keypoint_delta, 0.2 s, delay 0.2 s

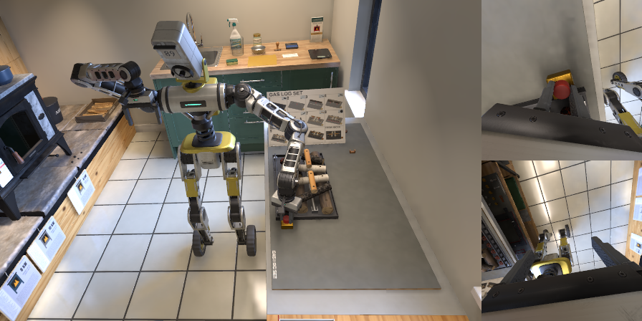R -440 605 1121, 0 100 0, -100 0 6, 110. L 101 988 906, 0 100 1, -84 0 54, 29. Base. Camera 1037, -5 60 80, 100 9 0

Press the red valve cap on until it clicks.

R500500500 L499508500525500483476500515 B500500500
